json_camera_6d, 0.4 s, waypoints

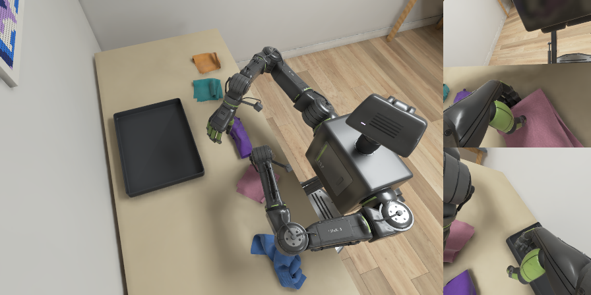R 7 -45 1067, 0 52 85, -66 64 -39, 40, tips 15 19 124, 21 74 125, 4 74 125, -12 75 122, -27 77 110. L 182 99 1154, -11 67 73, -46 62 -64, 29, tips 15 -25 125, 21 -69 126, 4 -69 125, -13 -69 122, -28 -71 110. Base. Camera 1835, 0 -52 -85
{"right": {"position": [0.007, -0.045, 1.067], "rotation": [0.754, 0.559, -0.346, -0.657, 0.643, -0.393], "gripper": 0.040, "thumb": [0.015, 0.019, 0.124], "index": [0.021, 0.074, 0.125], "middle": [0.004, 0.074, 0.125], "ring": [-0.012, 0.075, 0.122], "little": [-0.027, 0.077, 0.110]}, "left": {"position": [0.182, 0.099, 1.154], "rotation": [0.881, 0.407, -0.240, -0.459, 0.619, -0.637], "gripper": 0.029, "thumb": [0.015, -0.025, 0.125], "index": [0.021, -0.069, 0.126], "middle": [0.004, -0.069, 0.125], "ring": [-0.013, -0.069, 0.122], "little": [-0.028, -0.071, 0.110]}, "base": [0.000, 0.000, 0.000]}

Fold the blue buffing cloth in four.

{"right": {"position": [0.007, -0.045, 1.067], "rotation": [0.754, 0.559, -0.345, -0.657, 0.643, -0.393], "gripper": 0.040, "thumb": [0.015, 0.019, 0.124], "index": [0.021, 0.074, 0.125], "middle": [0.004, 0.074, 0.125], "ring": [-0.012, 0.075, 0.122], "little": [-0.027, 0.077, 0.110]}, "left": {"position": [0.187, 0.090, 1.156], "rotation": [0.881, 0.407, -0.241, -0.470, 0.695, -0.544], "gripper": 0.043, "thumb": [0.015, -0.018, 0.125], "index": [0.021, -0.077, 0.126], "middle": [0.004, -0.076, 0.125], "ring": [-0.013, -0.077, 0.122], "little": [-0.028, -0.079, 0.110]}, "base": [0.000, 0.000, 0.000]}
